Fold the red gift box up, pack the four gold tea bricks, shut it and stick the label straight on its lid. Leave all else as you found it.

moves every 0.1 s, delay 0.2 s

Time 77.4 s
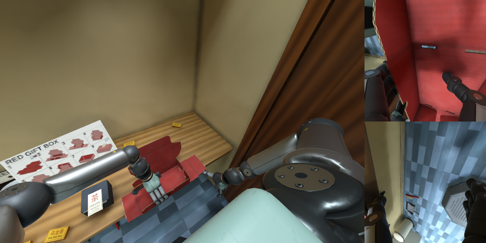C541 R545701336468591525568540439126t500418641i523579644m500580643r477579643e611573320 L470683315532594487455527585067t500542644i523456646m500457647r477457647e406584271

R490459510503484499500t500506501i500491501m500489501r500491501
R487465511503481499500t500501500i500491500m500490500r500491500
R484471512504478499500t500500499i500490500m500490500r500490500
R481476512505478498500t500503499i500490500m500489500r500490500
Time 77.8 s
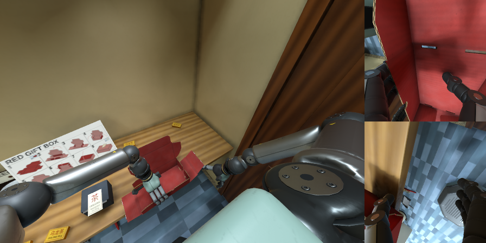C541 R541682340464591520581541458116t500430646i523565647m500564647r477565647e618561314 L470683315532594487455527585067t500542644i523456646m500457647r477457647e406584272

R479480511506478497500t500507499i500489500m500489500r500489500
R477481509507478497500t500510500i500489500m500489500r500489500
R475483507508479496500t500511500i500488500m500489500r500488500
R474485506510480496500t500510500i500489500m500489500r500489500
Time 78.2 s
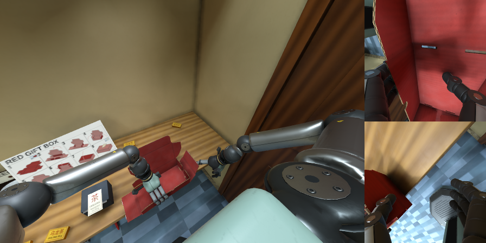C541 R534674345462591516590541487100t500435645i523553647m500553647r477553647e618560315 L470683315532594487455527585067t500542644i523456646m500457647r477457647e406584271

R472486505511481496500t500510500i500488500m500488500r500488500
R471487504510481495500t500510499i500488500m500488500r500488500
R471488503511481494500t500510499i500488500m500488500r500488500e480505520
R471490502512482493500t500510500i500489500m500489500r500489500
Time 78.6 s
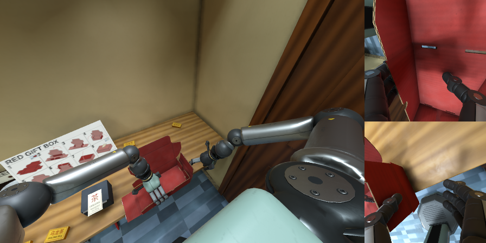C541 R521667348462591519591533524071t500449645i523538647m500538647r477538647e612563321 L470683315532594487455527585067t500542644i523456646m500457647r477457647e406584271

R471493499512483491500t500510500i500495500m500495500r500495500
R472496497512486491500t500510500i500495500m500495500r500495500
R475498495510490492500t500510500
R479500492507494494500t500504500m500498500
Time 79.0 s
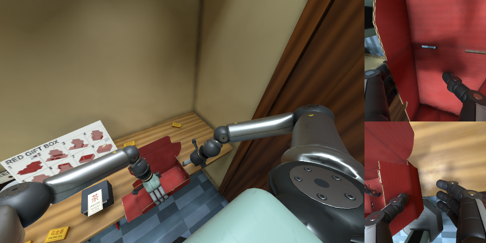C541 R509664348467591526585516551048t500463645i523529647m500529647r477529647e602566331 L470684315532594487455527585067t500542644i523456646m500457647r477457647e406584271

R482504490501499500500t500504501i500499500r500499500
R485508490496503505500t500500501i500498500m500498500r500498500
R491507493496503505500t500503500i500497499m500497499r500497499
Rt500497501i500501500m500501500r500501500
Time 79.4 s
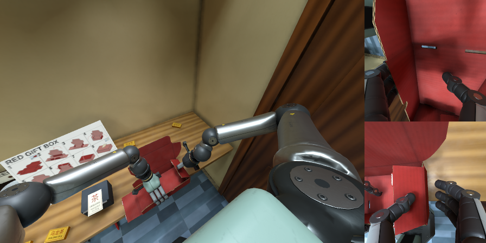C541 R501665345468590528583513555035t500474644i523526647m500526647r477526647e594569335 L470684315532594487455527585067t500542644i523456646m500457647r477457647e406584271

Ri500501500m500501500r500501500
Rt500495502
R499502498499500501500t500494502
R495507495494500508500t500494502
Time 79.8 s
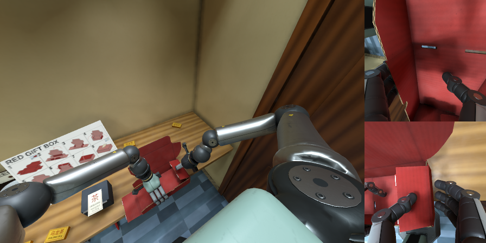C541 R500666344466590527583515553033t500475644i523526646m500526646r477526646e594570335 L470684315532594487455527585067t500542644i523456646m500457647r477457647e406584271

R493513494490500515500t500494501
R495516496490500517500t500495501
R497516498492500514500t500496501
R497513498498500504500r500495500
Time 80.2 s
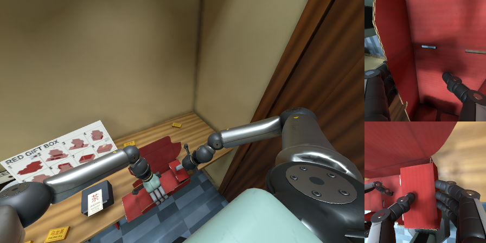C541 R499669343454587518580532551037t500471645i523526646m500526646r477530647e599570332 L470684315532594487455527585067t500542644i523456646m500457647r477457647e406584271

R496509497504500494500t500503499i500499500r500498500
R495508496506500489500t500509498i500497500m500497500r500496500e481505514
R496508497507500488500t500512497i500495499m500495499r500494499
R497508497508500488500
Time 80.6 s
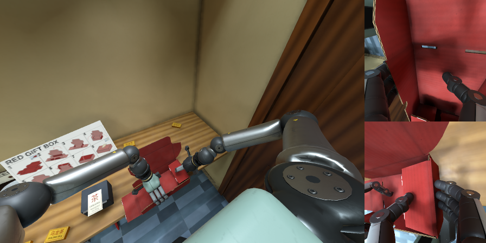C541 R498674343452586518579534551040t500470645i523526646m500528646r477531647e599572331 L470684315532594487455527585067t500542644i523456646m500457647r477457647e406584271

R497509497508500488500t500508498
R498510497507500489500t500504499i500498500m500497500r500497500
R498510498506500490500t500501500i500499500m500498500r500499500
R499511498505499491500t500498501m500499500
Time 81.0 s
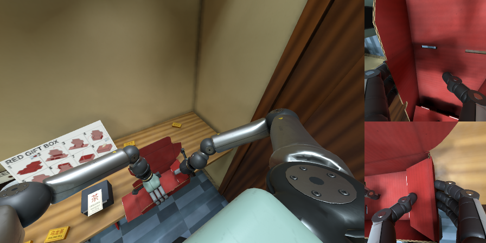C541 R498677342469590529584512553032t500477643i523525646m500526646r477528646e588576337 L470683315532594487455527585067t500542644i523456646m500457647r477457647e406584271

R499511499504499493500t500496501i500499500r500501500
R500508499502500495500i500499500m500499500r500502500
Rt500497501r500501500
Rm500499500
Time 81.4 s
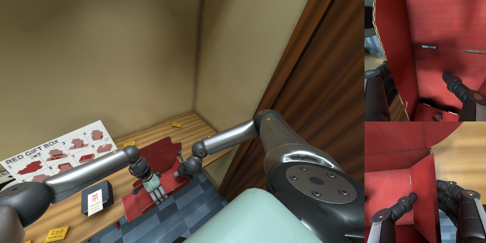C541 R498680342477591534584501554035t500475644i523527647m500527646r477529646e582578340 L470683315532594487455527585067t500542644i523456646m500457647r477457647e406584272

Rt500501500i500496499m500498500r500499500
Rt500502500i500495499m500497500r500498500
hold
hold
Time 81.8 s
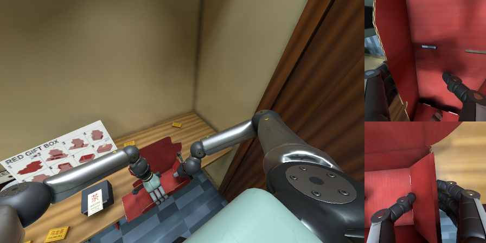C541 R498680342478591534584500554036t500473644i523526646m500527646r477529646e580579340 L470683315532594487455527585067t500542644i523456646m500457647r477457647e406584272

Ri500497500
R500502500t500508498i500493498m500495498r500497499
R501503501499500497500t500516495i500489497m500491497r500492498
R502503502498500495500t500516495i500489497m500491498
R502503502498500494500t500517495i500488497m500490498r500492498
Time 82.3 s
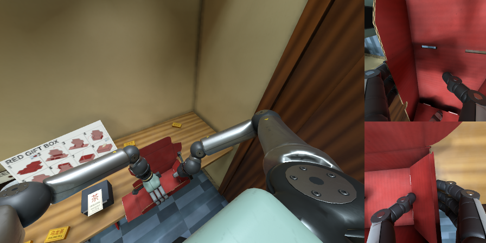C541 R498681342478591534584500554035t500474644i523526646m500526646r477528646e580579340 L470683315532594487455527585067t500542644i523456646m500457647r477457647e406584272

R503503502499500495500i500488497m500490498
R504504503499500495500t500518494i500488497m500490498r500493498
R504504503499500495500t500519494m500490498
R504505503499500495500t500520493i500488498r500494499
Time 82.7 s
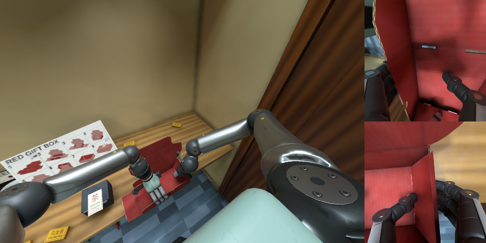C541 R499681343484594532584496554028t500477644i523522645m500522645r477523645e575579342 L471683315532594487455527585067t500542644i523456646m500457647r477457647e407584272

R505505504498500495500
R505506504498499495500t500521492i500488497m500491497r500494498
R505506504499499495500t500522491r500494498
R506506504500500496500t500523491i500489497m500490498r500493498
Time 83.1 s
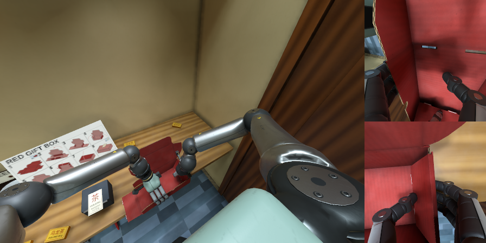C541 R499681344488595530584494554027t500477644i523521645m500521645r477521645e573579343 L471684315532594487455527585067t500542644i523456646m500457647r477457647e407584272

R506507504500500496500t500524490m500490497r500493498
hold
Rt500525490i500488497m500489497r500492498
Rt500526489i500487496r500491497
